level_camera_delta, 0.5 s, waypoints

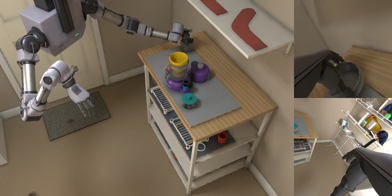R -350 1099 929, 0 100 0, 81 0 -59, 96, tips 15 -12 123, 26 105 124, 5 106 125, -16 106 122, -40 102 103. L 242 1378 1775, 29 96 -1, -12 2 -99, 87, tips 14 3 125, 25 -99 125, 5 -99 125, -11 -40 63, -27 -38 57. Base. Camera 1464, -3 75 66, 100 4 0

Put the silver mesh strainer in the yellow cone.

R500500500 L485424433500516500485t501478501i499514502m500512501r500499494l500499496 B500500500
